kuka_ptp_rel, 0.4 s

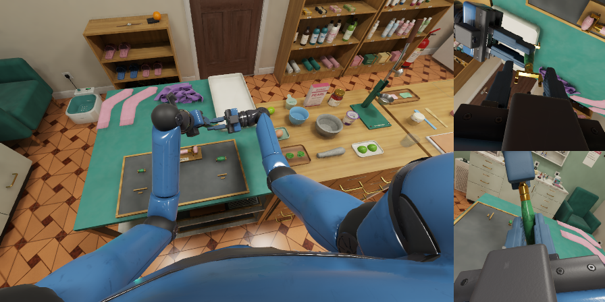R joints 6 31 60 90 -97 -123, 611 -53 266, -2 100 0, 83 2 55, 17. L joints -21 23 116 10 -101 -151, 577 -18 315, 51 -38 -77, 8 91 -40, 45. Torso joints 726. Base. Camera 100 -15 839, 54 -12 -83, -21 -98 0

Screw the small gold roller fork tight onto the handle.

R: GRIP(0.0)
L: PTP_REL {A1 -0.03, A2 -0.06, A3 -0.08, A4 -0.11, A5 0.30, A6 35.73}
